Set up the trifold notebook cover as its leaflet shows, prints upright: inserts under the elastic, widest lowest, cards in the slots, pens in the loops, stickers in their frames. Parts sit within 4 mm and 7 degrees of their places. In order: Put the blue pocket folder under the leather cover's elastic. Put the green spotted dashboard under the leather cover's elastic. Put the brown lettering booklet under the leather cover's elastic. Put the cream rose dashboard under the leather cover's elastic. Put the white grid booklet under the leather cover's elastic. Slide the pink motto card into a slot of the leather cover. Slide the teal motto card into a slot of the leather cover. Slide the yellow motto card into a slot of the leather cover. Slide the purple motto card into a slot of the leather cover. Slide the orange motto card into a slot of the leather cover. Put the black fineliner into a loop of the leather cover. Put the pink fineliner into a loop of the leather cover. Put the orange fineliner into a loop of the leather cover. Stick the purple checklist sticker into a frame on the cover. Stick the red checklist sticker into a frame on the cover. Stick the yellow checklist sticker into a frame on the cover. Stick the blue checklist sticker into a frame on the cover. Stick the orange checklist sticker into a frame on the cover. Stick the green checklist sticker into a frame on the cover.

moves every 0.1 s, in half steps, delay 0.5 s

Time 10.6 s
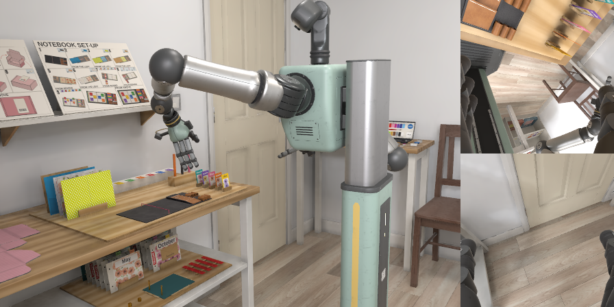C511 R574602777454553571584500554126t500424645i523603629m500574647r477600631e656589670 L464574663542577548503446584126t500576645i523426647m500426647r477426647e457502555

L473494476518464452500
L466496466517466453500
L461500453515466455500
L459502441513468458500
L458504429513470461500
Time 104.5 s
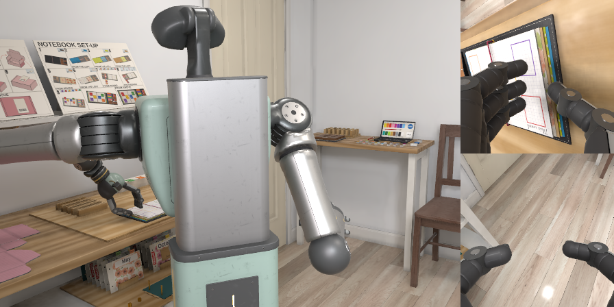C511 R577643638511553584599500487048t500466629i523603629m500532631r477600631e556609500 L412613616555580525433560456022t500521645i523481646m500481646r477481647e340545532

R501490498e499492502 L501490498e500492503
R501482498e499482502 L501482498e500482503
R500474500e499474502 L501474498e500474503
R500466500e499466502 L501466498e500466503
R501458498e502460501 L501456498e500460503
R501452498e503458500 L501450498e500456503
R501448498e503458500 L501446498e500456503
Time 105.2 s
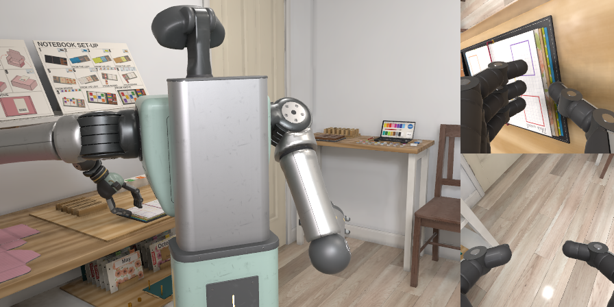C511 R577641638511553584599500487048t500466629i523603629m500532631r477600631e556607500 L412611616555580525433560456022t500521645i523481646m500481646r477481647e340543532

R501450498e502458501 L501448498e500456503
R501458498e502460501 L501458498e500460503
R501458498e502460501 L501458498e500460503
R501460498e499460502 L501460498e500460503
R501460498e499460502 L501458498e500460503
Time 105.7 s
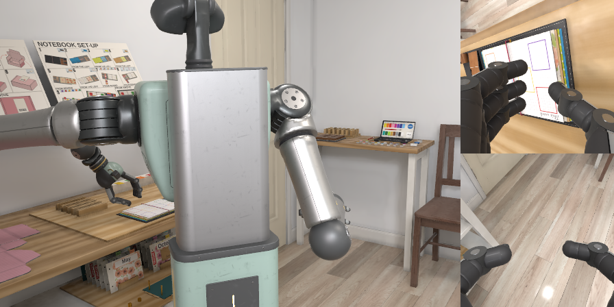C511 R577630638511553584599500487048t500466629i523603629m500532631r477600631e556596500 L412600616555580525433560456022t500521645i523481646m500481646r477481647e340532532

R501460498e499460502 L501460498e500460503
R501458498e500460500 L501458498e500460503
R501460498e500460500 L501458498e500460503
R500456500e502460501 L501456498e500458503
R498458499e499460502 L500458497e500460503
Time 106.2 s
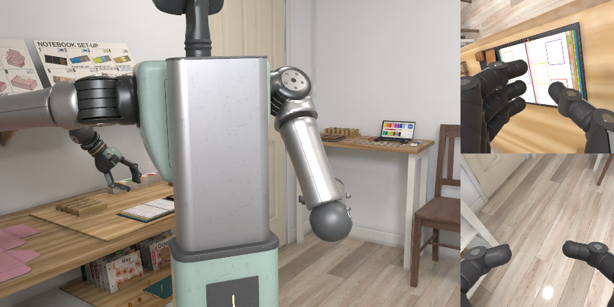C511 R577619638511553584599500487048t500466629i523603629m500532631r477600631e556585500 L412589616555580525433560456022t500521645i523481646m500481646r477481647e340520532

R501460498e499460502 L500460497e502460501
R501460498e500460500 L501458498e500460503
R501460498e500460500 L501458498e500460503
R501458498e500460500 L501458498e500460503
R501458498e499460502 L501458498e500460503
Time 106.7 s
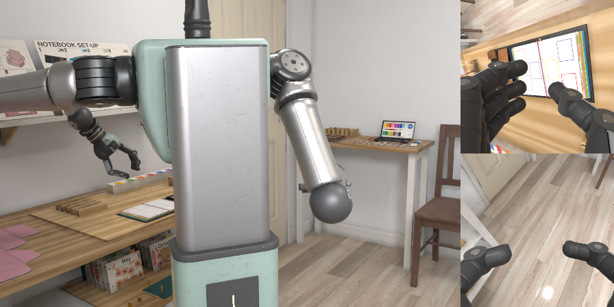C511 R577607638511553584599500487048t500466629i523603629m500532631r477600631e556574500 L412577616555580525433560456022t500521645i523481646m500481646r477481647e340509532

R501458498e499460502 L501458498e500460503
R501458498e500460500 L501458498e500458503
R501460498e500460500 L501460498e500460503
R501460498e500460500 L501458498e500460503
R501458498e500458500 L501456498e500460503
